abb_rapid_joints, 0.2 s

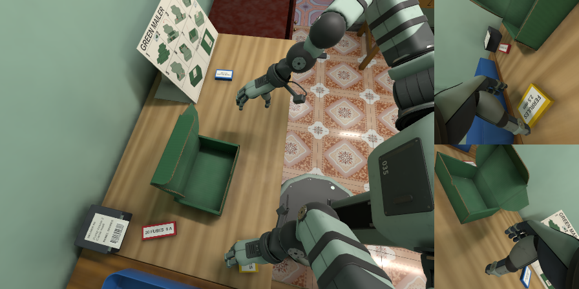R joints 128 58 70 129 67 9 -31, 458 -207 955, 1 1 -100, 98 21 1, 70, tips 12 -2 104, 17 81 105, 3 80 105, -11 81 102. L joints 134 14 39 136 69 17 26, 415 223 870, -7 31 -95, -97 -23 0, 81, tips 12 8 104, 18 -86 105, 3 -87 105, -11 -87 103. Torso joints 658. Base. Camera 460 173 1510, 14 -38 -92, -98 -20 -7
T_ROB_R: MoveAbsJ [127.8,58.0,69.7,129.4,67.2,9.2,-30.8], vmax, fine, tool0;
T_ROB_R: g_MoveTo 69.7;
T_ROB_R: Set_thumb [12.2,-1.9,104.5];
T_ROB_R: Set_index [17.4,80.5,105.4];
T_ROB_R: Set_middle [3.4,80.4,105.1];
T_ROB_R: Set_ring [-10.7,80.6,101.7];
T_ROB_L: MoveAbsJ [133.8,13.6,39.4,136.3,68.9,16.8,26.3], vmax, fine, tool0;
T_ROB_L: g_MoveTo 80.6;
T_ROB_L: Set_thumb [12.5,8.4,103.6];
T_ROB_L: Set_index [17.5,-85.9,105.3];
T_ROB_L: Set_middle [3.5,-87.1,105.3];
T_ROB_L: Set_ring [-10.8,-87.4,102.7];
Set_torso [657.7];
Set_base [0.0,0.0,0.0];

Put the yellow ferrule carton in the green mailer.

T_ROB_R: MoveAbsJ [127.8,57.9,69.7,129.4,67.1,9.2,-30.9], vmax, fine, tool0;
T_ROB_R: g_MoveTo 69.9;
T_ROB_R: Set_thumb [12.4,-2.2,104.9];
T_ROB_R: Set_index [17.4,80.7,105.4];
T_ROB_R: Set_middle [3.4,80.5,105.4];
T_ROB_R: Set_ring [-10.7,79.8,102.1];
T_ROB_L: MoveAbsJ [130.4,12.3,37.8,135.6,68.5,20.1,28.0], vmax, fine, tool0;
T_ROB_L: Set_thumb [12.4,8.9,103.7];
T_ROB_L: Set_index [17.5,-86.6,105.4];
T_ROB_L: Set_middle [3.5,-87.3,105.3];
T_ROB_L: Set_ring [-10.8,-87.6,102.6];
